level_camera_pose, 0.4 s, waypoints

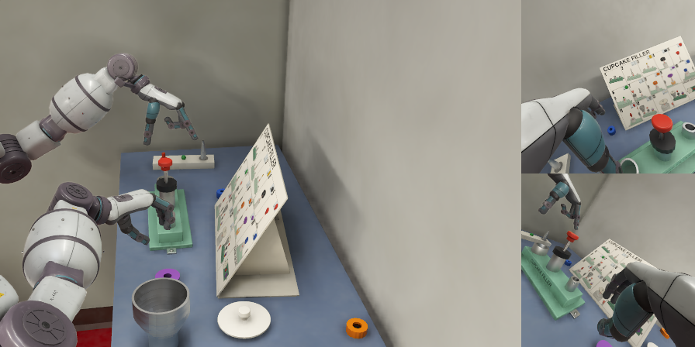R -247 793 1228, 38 89 26, 72 -46 53, 42, tips 21 27 153, 34 89 155, 9 90 155. L -251 699 1600, 12 97 -23, -99 11 -8, 86, tips 21 14 152, 22 -130 153, 8 -55 93. Base. Camera 914, 1 45 89, 100 -3 0
R438698557538589526572454553042t500500500i500500500m500500500 L437675650512597477401511492086t500500500i500500500m500500500 B500500500

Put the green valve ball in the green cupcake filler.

R440702552537589527570454555042 L437682674518598491405515473086i500501500
